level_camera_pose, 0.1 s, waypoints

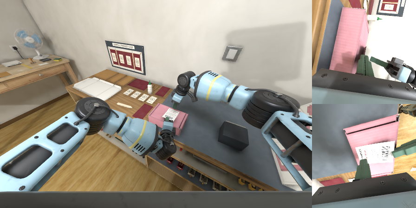R 120 455 491, -16 98 9, -50 -1 -87, 0. L 67 480 406, 13 23 96, 12 -97 22, 0. Base. Head 0 41. Camera 584, 0 66 75, 100 0 0
R530614373484598509450499413000 L517620351513523596512403522000 B500500500 E500500

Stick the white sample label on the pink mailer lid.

R530620373484598509451500413000 L517620351513524596513403522000 E498499
